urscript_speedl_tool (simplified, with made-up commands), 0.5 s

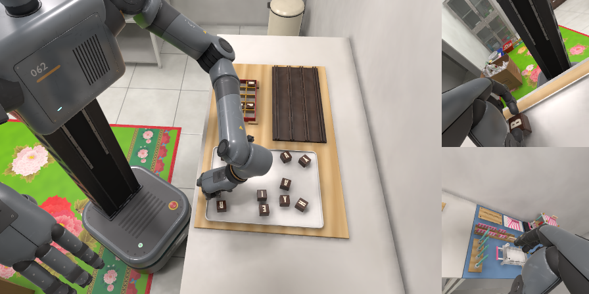R -238 435 130, 0 100 -1, 82 -1 -57, 96, tips 17 -13 122, 29 106 123, 6 107 125, -18 107 121. L -42 854 414, 1 100 0, 100 -1 5, 11, tips 17 -26 108, 25 -64 109, 6 -44 71, -13 -40 63. Camera 890, -3 83 56, 100 3 0

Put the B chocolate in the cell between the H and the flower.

right: speedl(in_tool([0.000, 0.000, 0.000, 0.00, 0.00, 0.00]), a=5)
right: rq_move(0)
right: set_thumb([0.000, 0.000, 0.000])
right: set_index([0.000, 0.000, 0.000])
right: set_middle([0.000, 0.000, 0.000])
right: set_ring([0.000, 0.000, 0.000])
left: speedl(in_tool([0.059, 0.016, -0.067, 0.00, 0.00, -0.22]), a=5)
left: rq_move(255)
left: set_thumb([0.000, 0.000, 0.000])
left: set_index([0.000, 0.000, 0.000])
left: set_middle([0.000, 0.000, -0.003])
left: set_ring([0.000, -0.001, -0.002])
